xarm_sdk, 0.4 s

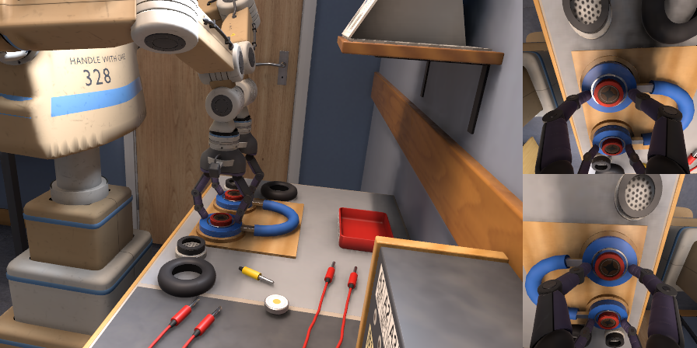R 367 -68 39, 0 0 -100, -100 0 0, 56, tips 0 -36 146, 0 36 147. L 366 67 39, 0 0 -100, 100 1 0, 55, tips 0 36 146, 0 -36 147. Base. Camera 557 -835 419, -14 93 -34, 98 17 6
right.set_servo_cartesian([366.6, -67.8, 39.2, 179.8, 0.0, -89.9])
right.set_gripper_position(376)
right.move_thumb(0.0, -36.5, 146.3)
right.move_index(0.0, 35.9, 147.0)
left.set_servo_cartesian([365.9, 66.6, 39.4, -180.0, 0.0, 90.6])
left.set_gripper_position(372)
left.move_thumb(0.0, 36.0, 146.0)
left.move_index(0.0, -35.8, 146.6)
base.move(0.0, 0.0, 0.0)

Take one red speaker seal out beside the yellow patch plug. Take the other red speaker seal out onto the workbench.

right.set_servo_cartesian([366.7, -68.2, 39.5, 179.9, 0.0, -89.9])
right.set_gripper_position(287)
right.move_thumb(0.0, -26.5, 146.3)
right.move_index(0.0, 30.9, 147.0)
left.set_servo_cartesian([365.5, 66.3, 39.1, -180.0, 0.1, 90.5])
left.set_gripper_position(284)
left.move_thumb(0.0, 31.0, 146.0)
left.move_index(0.0, -25.8, 146.6)
